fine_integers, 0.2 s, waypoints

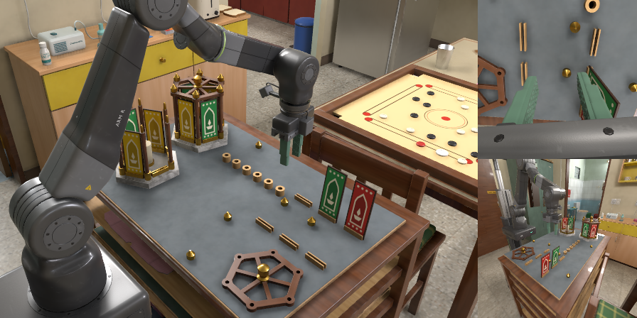R 609 -96 204, 0 0 -100, 99 15 0, 42. Base. Camera -136 -717 830, 57 61 -55, 74 -68 0
60937,-9649,20413,-20457,-23809,25,4173,0,0,0

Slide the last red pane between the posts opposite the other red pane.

65734,-18814,19629,-20984,-23354,-17,4173,-5,-20,-3
